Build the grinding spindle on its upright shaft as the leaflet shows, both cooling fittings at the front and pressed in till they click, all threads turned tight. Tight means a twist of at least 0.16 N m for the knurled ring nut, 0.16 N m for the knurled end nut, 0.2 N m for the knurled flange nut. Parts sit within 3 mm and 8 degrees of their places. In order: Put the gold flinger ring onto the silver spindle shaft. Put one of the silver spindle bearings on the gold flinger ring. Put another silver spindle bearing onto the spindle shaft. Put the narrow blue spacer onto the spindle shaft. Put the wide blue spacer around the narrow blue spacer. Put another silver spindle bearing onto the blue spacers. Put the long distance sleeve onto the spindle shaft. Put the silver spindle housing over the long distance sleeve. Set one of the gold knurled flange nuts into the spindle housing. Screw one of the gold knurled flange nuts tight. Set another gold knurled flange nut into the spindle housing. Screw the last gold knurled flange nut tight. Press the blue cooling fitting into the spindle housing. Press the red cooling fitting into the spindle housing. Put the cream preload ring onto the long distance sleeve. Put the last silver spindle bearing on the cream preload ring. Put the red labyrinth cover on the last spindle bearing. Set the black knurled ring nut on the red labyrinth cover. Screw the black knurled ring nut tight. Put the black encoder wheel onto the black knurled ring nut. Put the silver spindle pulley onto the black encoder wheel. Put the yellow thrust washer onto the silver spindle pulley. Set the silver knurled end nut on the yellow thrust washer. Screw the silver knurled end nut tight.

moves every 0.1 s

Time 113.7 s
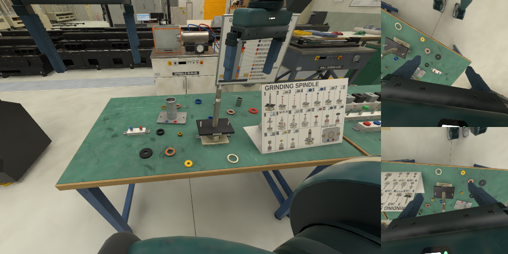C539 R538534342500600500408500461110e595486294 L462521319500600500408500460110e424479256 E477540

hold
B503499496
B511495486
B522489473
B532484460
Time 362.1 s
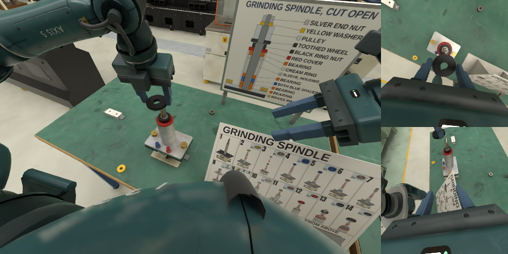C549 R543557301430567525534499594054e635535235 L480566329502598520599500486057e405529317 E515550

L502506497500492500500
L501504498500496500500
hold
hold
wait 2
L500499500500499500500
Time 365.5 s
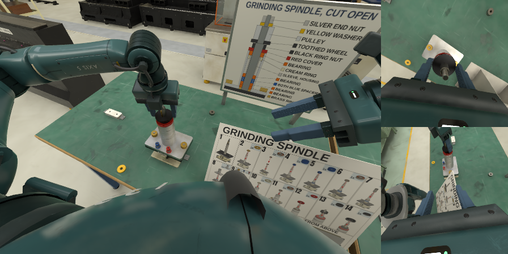C549 R543558301430567525534499594054e635536235 L481586336501598520600500492057e405538318 E515550

L500501500500501500508
hold
hold
hold
hold
R504499517498506496513 L499484500501501500500
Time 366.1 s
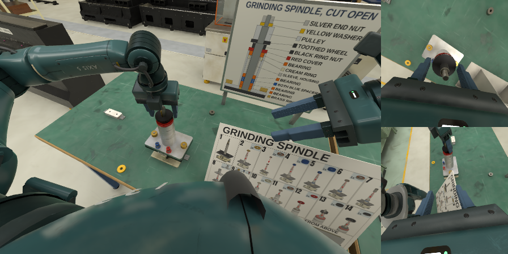C549 R543558301430567525534499594054e635536235 L480586336502598520600500491065e405538318 E515550

R508498533496512493500 L497470503503502499500
R509498540496515491500 L494472516507506499500
R510498541495516491500 L490482529511510499500
R511498540495516491500 L489488535513511498500
R512499539494516491500 L489491538514510497500
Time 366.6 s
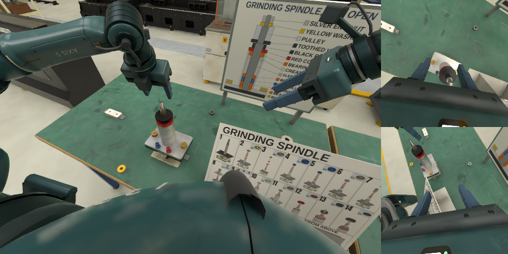C549 R549557323452580536560500580067e630530251 L476574349509593536597500476065e400535314 E515550

R513502537494516492500 L489496539515508496500
R513505535494516493500e486486523 L488502538516506495500
R515508532494516493500e486488521 L484513531516505495500e477508479
R516510528494516494500 L479525522515504495500
R516514525494517495500 L476534510512504495500
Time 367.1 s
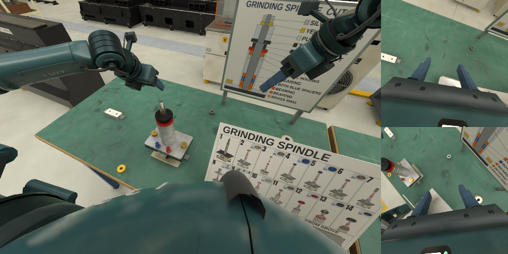C549 R558560341474589537581500558067e622524265 L467580366521578559594500466065e389539304 E515550

R517517524494517495500 L474540499509504496500
R518519522494517496500 L474541493507504497500
R519521519494517497500 L475541490506504498500
R520524516493517497500 L476541490505504498500
R520525514494517498500 L477538490504504498500
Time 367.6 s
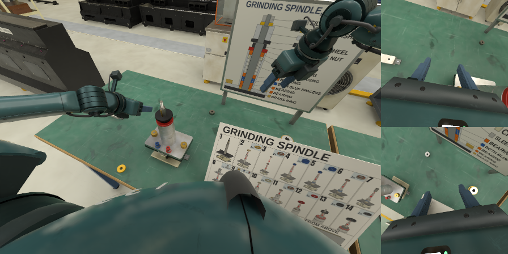C549 R568572352492595530596499529067e616525273 L454603362530569565591499459065e378542287 E515550

R520525511495518498500 L482529492503503498500
R521526508496518499500 L488520494502502499500
R521526505496518500500 L494510497
R522526503497518500500
R521527501497518499500 L500500500
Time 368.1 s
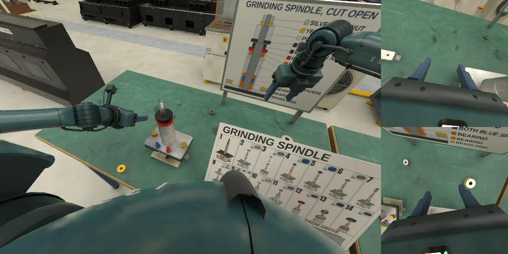C549 R580586356502597524600499494067e614530276 L449610359533567566590499456065e376542282 E515550

R521527499498518500500
R521527497498518500500
R523526496499518500500
R522527494499518500500
R522527493500519500500e505508496
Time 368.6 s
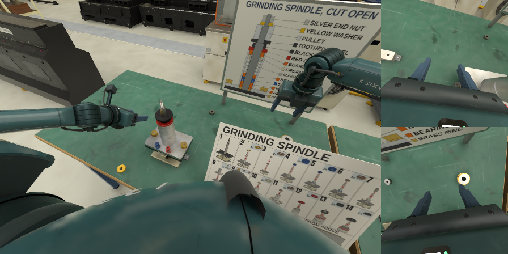C549 R592601354509598520592499460067e616536274 L449610359533567566590499456065e376542282 E515550

R521527492500519500500e504507496
R521527491500518500500
R522528491500518500500
R522530491500518500500
R521533491500518500500
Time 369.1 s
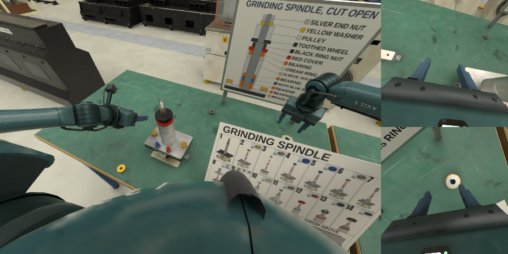C549 R602615349514598516575500434067e618541272 L449609359533567566590499456065e376542282 E515550

R520533492500517500500
R514527494500512500500
R508520497500507500500
R504513499500504500500
R502506499
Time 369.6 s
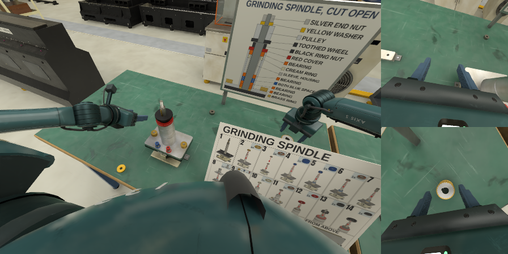C549 R609628347517598513560500420067e617548271 L449610359533567566590499456065e376542282 E515550

R500502499
hold
hold
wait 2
R500510500
R499520500
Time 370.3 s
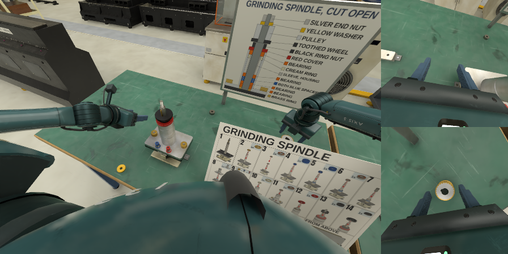C549 R609632346517598513560500420067e617549272 L449610359533567566590499456065e376542282 E515550

R499522500
R499516500
R500509500
hold
hold
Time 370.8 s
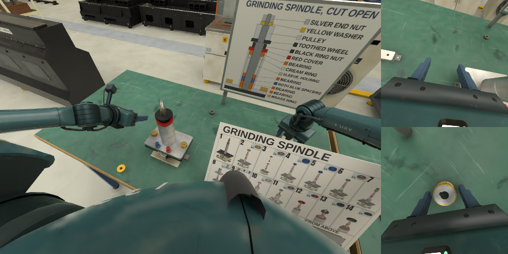C549 R609638346517598513560500420067e615553273 L449610359533567566590499456065e376542282 E515550

R500500500500500500476
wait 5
R500500500500500500494
hold
hold
hold
hold
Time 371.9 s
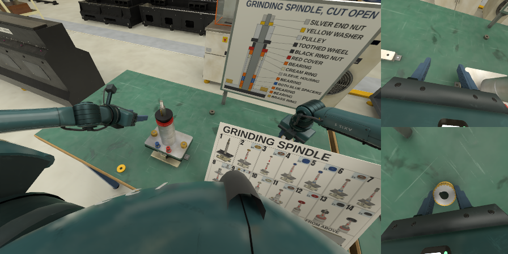C549 R609638346517598513560500420048e615553273 L449610359533567566590499456065e376542282 E515550

R500481500
R498462500500499500500
R490454500500494500500
R480456498500487500500
R475460497500483500500e506478496
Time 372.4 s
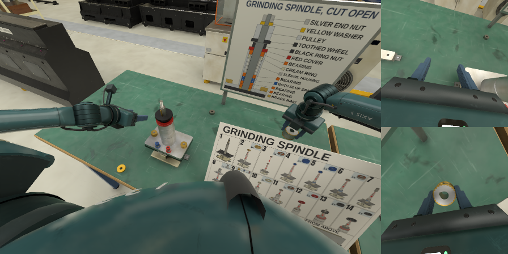C549 R604620346516598515567500426048e619544270 L449610359533567566590499456065e376542282 E515550

R473465497500481500500e503480499
R472468497499481500500
R472469497500481500500
R472469497500481500500
R471470497500481501500
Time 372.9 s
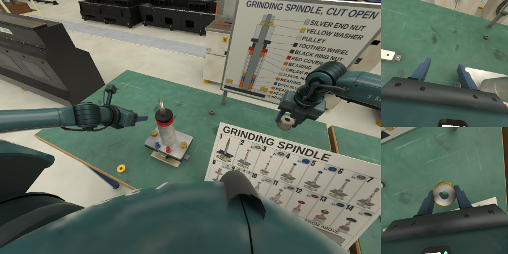C549 R589602344511598519589499455047e620535269 L449610359533567566590499456065e376542282 E515550

R469472498500481501500
R469474498499481500500
R467475498499481500500
R466476497500482500500
R464478497500481500500
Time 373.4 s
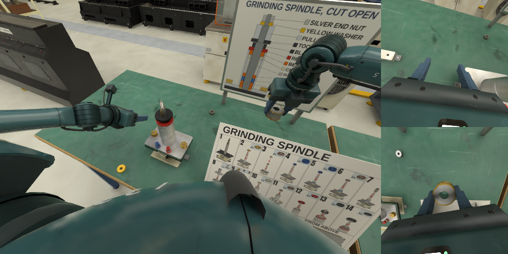C549 R571588343503598521599499490047e617530272 L449610359533567566590499456065e376542282 E515550

R463479498500481500500
R460481498500481500500e485490514
R459483498500481500500e483490515
R458484498500482501500e482491515
R456485498500482501500
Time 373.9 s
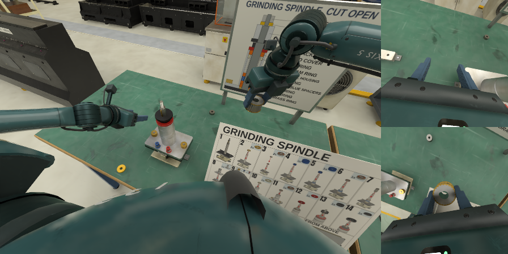C549 R550578341496598520597499526047e609525280 L449610359533567566590499456065e376542282 E515550

R455487498500481500500
R455488498500481500500
R456489498500481500500
R458490498500481500500
R461491498500481501500
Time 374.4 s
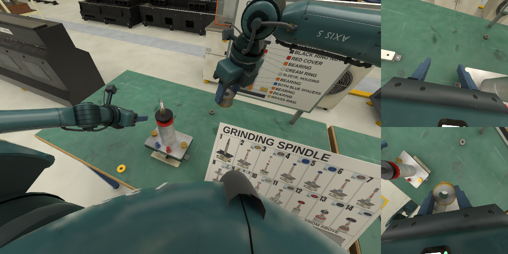C549 R525572340490598517581498559047e594522290 L449610359533567566590499456065e376542282 E515550

R463492498500481501500
R467492498501481500500
R469493498501481500500
R472493499500481501500
R475494499500482501500
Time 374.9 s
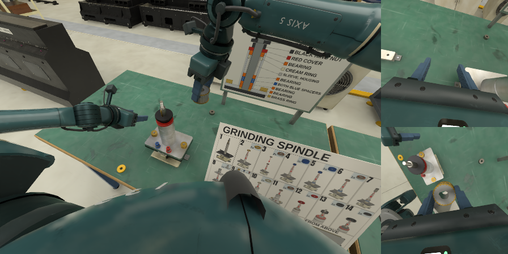C549 R507568339484598512554499584047e581522295 L449610359533567566590499456065e376542282 E515550

R478494498500482500500
R481495498500481500500
R484496498500481500500
R486497498500481500500
R487496499500481500500
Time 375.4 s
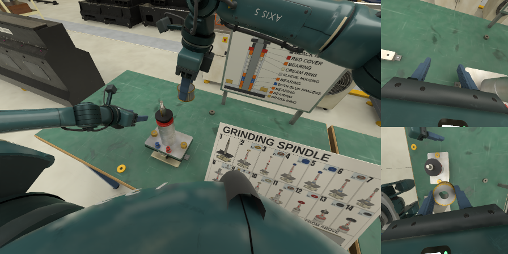C549 R497565338481598505521499598047e572522297 L449610359533567566590499456065e376542282 E515550

R487497499500481500500
R486498498500482500500
R486499497500482501500
R485501497501485501500
R486502498501490500500
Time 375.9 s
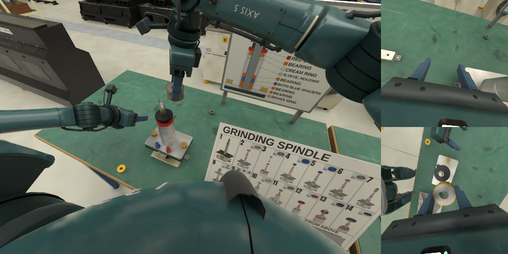C549 R489565337480598499487499599047e564523299 L449610359533567566590499456065e376542282 E515550

R490502499500494500500
R495501499500497500500
R498500499500499500500
R500500500
hold
hold
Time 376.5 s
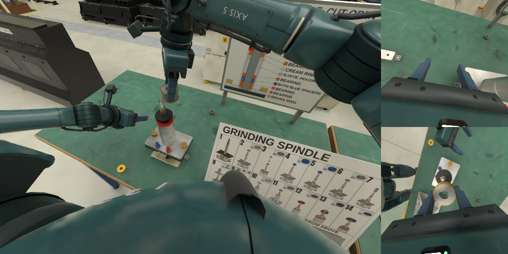C549 R486565337481598497481499598047e560524299 L449610359533567566590499456065e376542282 E515550

hold
R492500498500499500490
R484500497
R482500496
R486501497
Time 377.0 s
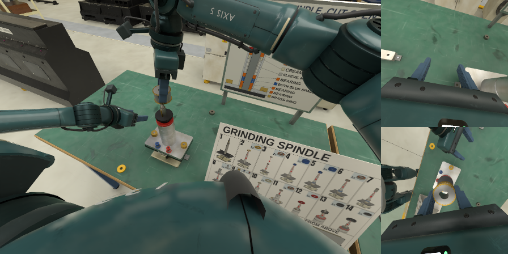C549 R480566335481598497480499598047e556524299 L449610359533567566590499456065e376542282 E515550

R493506499
R498511500
R499515499
R500516500
R501513500
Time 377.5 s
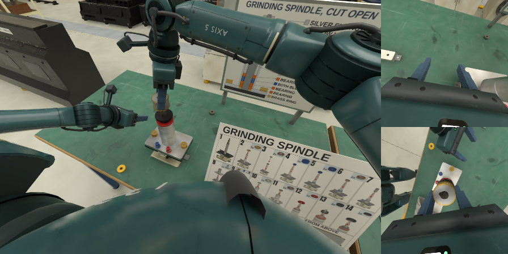C549 R479572335481598497480499598047e555527299 L449610359533567566590499456065e376542282 E515550

R500510500
R500508500
R499508500
hold
hold
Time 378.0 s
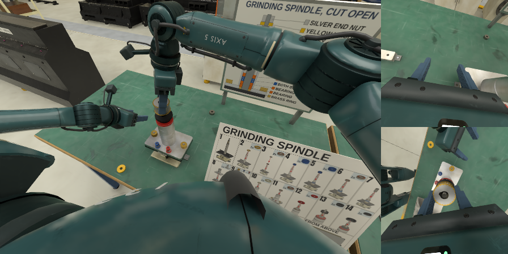C549 R479576335481598497480499598047e555529300 L449610359533567566590499456065e376542282 E515550

hold
R499506500
R499512500
R499512500
R499509500
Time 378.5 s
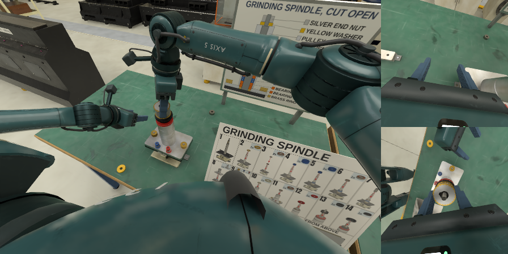C549 R479580335481598497480499598047e555531300 L449610359533567566590499456065e376542282 E515550

R499506500
hold
hold
R499501500500500500510
hold
hold
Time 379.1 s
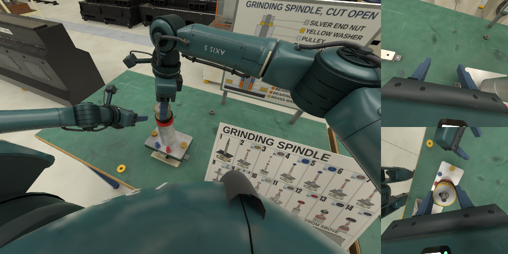C549 R479581335480598497480499598056e555532300 L449610359533567566590499456065e376542282 E515550

hold
hold
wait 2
R506482501 L511486501500503500487
R513465503 L523471501500507500500
R524459505 L530462500500509500500
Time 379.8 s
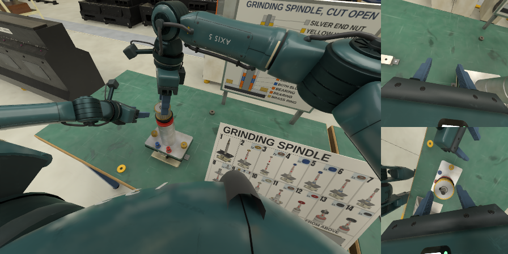C549 R482574336480598497480499598057e558528300 L454604360536567565588499452055e377541283 E515550

R532460506 L533460500500510500500
R536459507 L534459501500511500500
R536458507 L533458501500511500500
R534459506e510489498 L533458500499511500500e510493520
R532462506e513480493 L532458500499513500500
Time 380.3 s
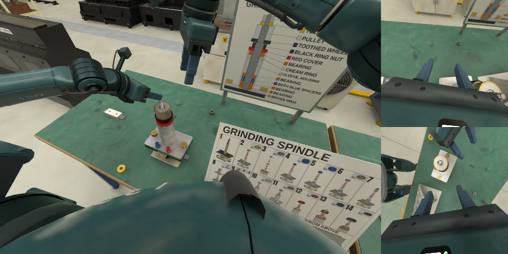C549 R498553339481598497481499598057e568519297 L470583360547567557578499437052e381540292 E515550

R526471505 L530457500499515500500
R518479503 L528457498499516501500
R508491501 L523462497499517501500
L517466497499518501500
L510472496499518502500
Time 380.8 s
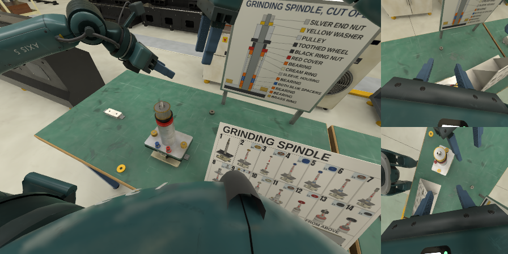C549 R508541341481598497481499598057e572512295 L485561359560569540556499417052e387534302 E515550

L505477495499518502500
R500500500 L500486493499518502500
L496494491499518501500
L491502489500518501500
L487508487500518501500
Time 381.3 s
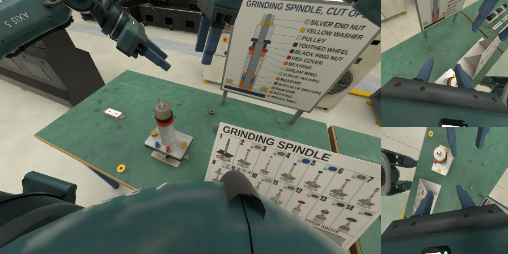C549 R508541341481598497481499598057e572512295 L485553355568572514521499402052e389533304 E515550

L485515485500518500500
L483520484500519500500
L481525483500519500500
L479528482500518500500
L478531482500518500500
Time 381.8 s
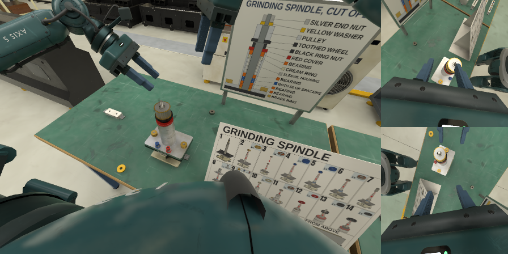C549 R508541341481598497481499598057e572512295 L475564346569572490486499401052e385538299 E515550

L477533481500518499500
L475536480499518499500
L474538480499518499500
L474540480499519499500
L474541480500518499500
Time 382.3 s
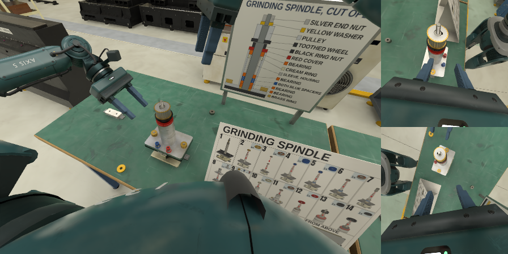C549 R508541341481598497481499598057e572512295 L461584335563570466453499412052e382542293 E515550

L473542479500518499500
L473542479499518500500
L474542480499518500500
L474543479499518499500
L474543480499517499500
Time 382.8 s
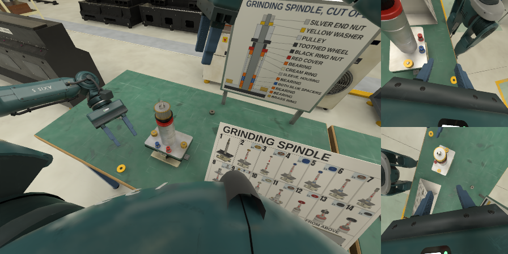C549 R508541341481598497481499598057e572512295 L446607323549568445426499432052e382546292 E515550

L474543481499517500500e505508506
L476542482499516500500
L478540484500514500500
L485532488500510500500
L492521494500506500500
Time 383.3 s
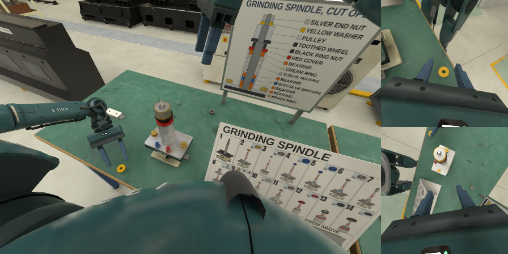C549 R508541341481598497481499598057e572512295 L434629314534566433411499455052e385552295 E515550

L496512498
L498506499500501500500
L499503499
hold
hold
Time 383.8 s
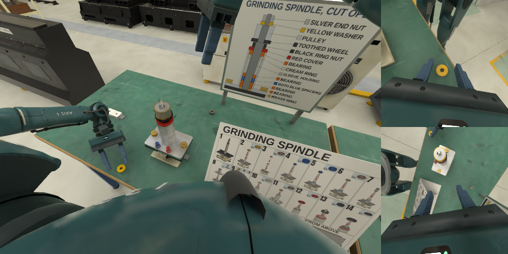C549 R508541341481598497481499598057e572512295 L433633313532566432410499457052e386554296 E515550

hold
hold
L500507500500500501500
L500514500
L500515500
L500512500501500500500
